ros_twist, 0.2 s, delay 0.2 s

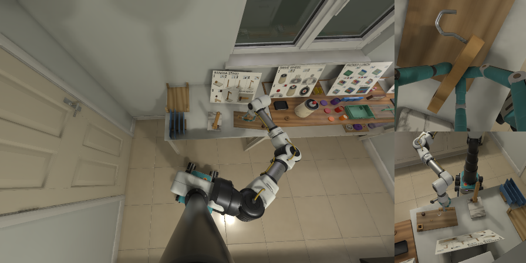R 671 -210 96, 2 8 -100, -100 -9 -3, 9, tips 0 -19 199, 5 4 197, -6 4 197. Base. Camera 45 11 1138, 34 12 -93, 33 -94 0

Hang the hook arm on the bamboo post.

twist: {linear: {x: 0.012, y: 0.052, z: 0.079}, angular: {x: 0.40, y: 0.00, z: -0.61}}
gripper: {position: 0.000}
thumb: {thumb_x: 0.000, thumb_y: 0.000, thumb_z: 0.000}
index: {index_x: 0.000, index_y: 0.000, index_z: 0.000}
middle: {middle_x: 0.000, middle_y: 0.000, middle_z: 0.000}
cmd_vel: {linear: {x: 0.000, y: 0.000}, angular: {z: 0.00}}
